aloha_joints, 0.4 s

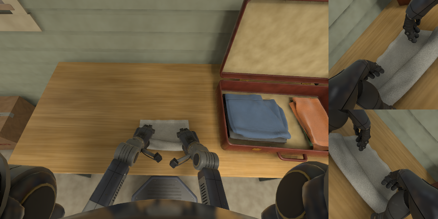R joints 27 -34 -27 104 2 -34 -29, 325 -85 831, 8 0 -100, 95 31 8, 70, tips 15 4 124, 21 89 126, 4 89 126, -12 90 122, -28 91 108. L joints -2 -24 -16 102 -9 -39 2, 337 83 831, 5 0 -100, -95 30 -5, 86, tips 15 4 125, 21 -97 126, 4 -97 126, -13 -98 121, -27 -96 107. Torso joints 716. Base. Head 1 60. Camera 97 1 1560, 50 1 -87, 2 -100 0
[-0.043, -0.427, -0.277, 1.789, -0.151, -0.685, 0.030, 0.89, 0.015, 0.004, 0.125, 0.021, -0.097, 0.126, 0.004, -0.097, 0.126, -0.013, -0.098, 0.121, -0.027, -0.096, 0.107, 0.465, -0.595, -0.479, 1.808, 0.042, -0.597, -0.503, 0.73, 0.015, 0.004, 0.124, 0.021, 0.089, 0.126, 0.004, 0.089, 0.126, -0.012, 0.090, 0.122, -0.028, 0.091, 0.108, 0.716, 0.000, 0.000, 0.000, 0.018, 1.048]

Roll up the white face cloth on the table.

[-0.043, -0.416, -0.272, 1.749, -0.144, -0.663, 0.029, 0.87, 0.015, 0.003, 0.124, 0.021, -0.097, 0.126, 0.004, -0.097, 0.125, -0.013, -0.096, 0.121, -0.027, -0.096, 0.107, 0.456, -0.584, -0.469, 1.765, 0.056, -0.561, -0.508, 0.70, 0.015, 0.006, 0.124, 0.021, 0.088, 0.126, 0.004, 0.087, 0.126, -0.012, 0.089, 0.122, -0.028, 0.090, 0.108, 0.716, 0.000, 0.000, 0.000, 0.020, 1.046]
